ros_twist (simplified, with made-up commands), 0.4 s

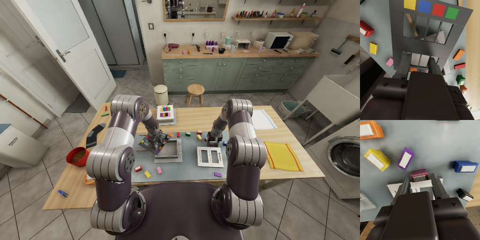R 462 -257 57, 0 0 -100, -3 -100 0, 56. L 439 140 114, 0 1 -100, 85 -53 -1, 49. Base. Camera 21 -3 856, 65 -2 -76, -3 -100 0

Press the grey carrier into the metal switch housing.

right_twist: {linear: {x: 0.002, y: -0.002, z: -0.015}, angular: {x: 0.00, y: 0.00, z: 0.00}}
right_gripper: {position: 0.056}
left_twist: {linear: {x: -0.004, y: -0.190, z: -0.003}, angular: {x: -0.01, y: 0.00, z: 1.22}}
left_gripper: {position: 0.038}
cmd_vel: {linear: {x: 0.000, y: 0.000}, angular: {z: 0.000}}
